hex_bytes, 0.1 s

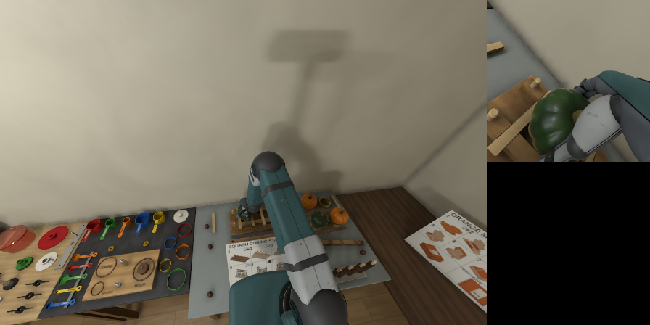R 8 909 531, 3 100 -7, -30 8 95, 92, tips 15 -6 124, 21 100 124, 5 101 124. Base. Camera 1033, 0 68 73, 100 0 0

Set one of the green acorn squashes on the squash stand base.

8038008218058077FC337800800800800800800800800800800800800
